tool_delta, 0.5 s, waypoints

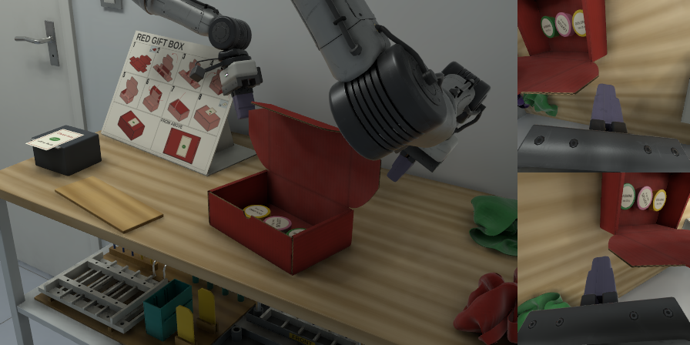R 238 440 967, -40 88 25, -74 -47 48, 0. L -28 441 1273, 20 88 -42, -37 47 80, 0. Base. Camera 1472, 0 42 91, 100 0 0

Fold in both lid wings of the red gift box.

R523520513500501499501 L523480512500500501500 B500500500
